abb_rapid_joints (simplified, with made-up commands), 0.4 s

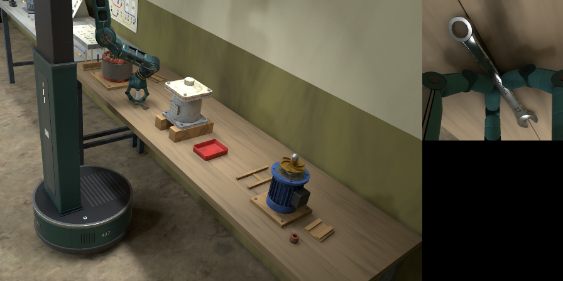R joints 23 0 66 22 -102 35, 274 -41 3, -5 0 -100, 52 -86 -3, 8, tips 0 -8 137, 18 10 137, -7 4 137. Torso joints 834. Base. Camera -741 -1737 986, 59 63 -51, 78 -62 13
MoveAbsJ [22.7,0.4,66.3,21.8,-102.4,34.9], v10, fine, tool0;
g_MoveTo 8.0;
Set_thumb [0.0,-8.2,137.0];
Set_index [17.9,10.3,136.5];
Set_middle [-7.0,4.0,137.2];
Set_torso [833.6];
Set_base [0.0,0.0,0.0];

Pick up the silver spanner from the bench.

MoveAbsJ [23.4,-3.9,78.9,22.9,-108.7,36.4], v150, fine, tool0;
g_MoveTo 0.0;
Set_thumb [0.0,-4.1,134.4];
Set_index [12.9,7.9,134.2];
Set_middle [-1.0,1.1,132.8];
